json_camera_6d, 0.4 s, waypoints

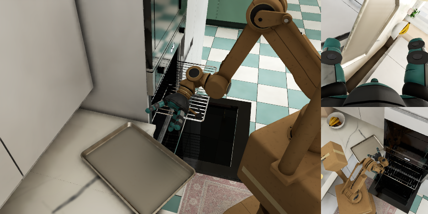R 23 55 1057, -55 82 -18, -29 -39 -87, 133, tips 0 -81 120, 70 40 120, -70 40 120. Camera 874, 0 -74 -68
{"arm": {"position": [0.023, 0.055, 1.057], "rotation": [0.784, 0.427, -0.450, -0.289, -0.391, -0.874], "gripper": 0.133, "thumb": [0.000, -0.081, 0.120], "index": [0.070, 0.040, 0.120], "middle": [-0.070, 0.040, 0.120]}}

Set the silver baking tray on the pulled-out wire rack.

{"arm": {"position": [0.017, 0.128, 1.115], "rotation": [0.759, 0.442, -0.478, -0.312, -0.397, -0.863], "gripper": 0.133, "thumb": [0.000, -0.081, 0.119], "index": [0.070, 0.040, 0.120], "middle": [-0.070, 0.040, 0.120]}}
